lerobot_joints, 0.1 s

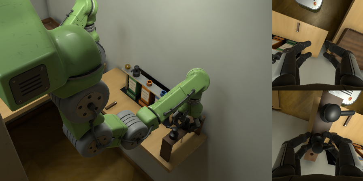R joints 5 5 37 63 131 133 17, 542 -235 141, 0 0 -100, -33 94 0, 31, tips 18 -25 146, 18 23 146, -18 22 145, -18 -22 146. L joints 13 -19 66 71 105 164 21, 454 280 228, 0 0 -100, -31 95 0, 36, tips 19 26 146, 18 -25 147, -18 -25 147, -18 25 146. Torso joints 847. Base. Camera -161 -617 1089, 51 49 -71, 73 -69 5
{"right_j1.pos": 4.8, "right_j2.pos": 5.4, "right_j3.pos": 37.5, "right_j4.pos": 62.5, "right_j5.pos": 131.1, "right_j6.pos": 133.0, "right_j7.pos": 16.9, "right_grip.pos": 25, "right_thumb_x.pos": 18.4, "right_thumb_y.pos": -24.9, "right_thumb_z.pos": 146.1, "right_index_x.pos": 18.4, "right_index_y.pos": 22.6, "right_index_z.pos": 145.7, "right_middle_x.pos": -18.4, "right_middle_y.pos": 22.3, "right_middle_z.pos": 145.5, "right_ring_x.pos": -18.4, "right_ring_y.pos": -22.3, "right_ring_z.pos": 145.9, "left_j1.pos": 12.6, "left_j2.pos": -18.9, "left_j3.pos": 66.2, "left_j4.pos": 71.2, "left_j5.pos": 105.3, "left_j6.pos": 164.5, "left_j7.pos": 20.5, "left_grip.pos": 28, "left_thumb_x.pos": 18.7, "left_thumb_y.pos": 26.1, "left_thumb_z.pos": 146.2, "left_index_x.pos": 18.4, "left_index_y.pos": -25.5, "left_index_z.pos": 146.5, "left_middle_x.pos": -18.4, "left_middle_y.pos": -25.4, "left_middle_z.pos": 146.6, "left_ring_x.pos": -18.4, "left_ring_y.pos": 25.4, "left_ring_z.pos": 146.3, "t1.pos": 846.9, "forward.pos": 0.0, "left.pos": 0.0, "turn_left.pos": 0.0}

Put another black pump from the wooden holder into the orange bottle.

{"right_j1.pos": 4.8, "right_j2.pos": 5.3, "right_j3.pos": 37.5, "right_j4.pos": 62.6, "right_j5.pos": 131.2, "right_j6.pos": 133.0, "right_j7.pos": 16.9, "right_grip.pos": 30, "right_thumb_x.pos": 18.4, "right_thumb_y.pos": -26.3, "right_thumb_z.pos": 146.4, "right_index_x.pos": 18.4, "right_index_y.pos": 27.7, "right_index_z.pos": 146.5, "right_middle_x.pos": -18.4, "right_middle_y.pos": 27.0, "right_middle_z.pos": 146.3, "right_ring_x.pos": -18.4, "right_ring_y.pos": -27.5, "right_ring_z.pos": 146.7, "left_j1.pos": 12.5, "left_j2.pos": -18.8, "left_j3.pos": 66.2, "left_j4.pos": 71.2, "left_j5.pos": 105.3, "left_j6.pos": 164.5, "left_j7.pos": 20.5, "left_grip.pos": 28, "left_thumb_x.pos": 18.8, "left_thumb_y.pos": 26.6, "left_thumb_z.pos": 146.2, "left_index_x.pos": 18.4, "left_index_y.pos": -26.2, "left_index_z.pos": 147.2, "left_middle_x.pos": -18.4, "left_middle_y.pos": -25.6, "left_middle_z.pos": 146.5, "left_ring_x.pos": -18.4, "left_ring_y.pos": 24.9, "left_ring_z.pos": 146.9, "t1.pos": 846.9, "forward.pos": 0.0, "left.pos": 0.0, "turn_left.pos": 0.0}
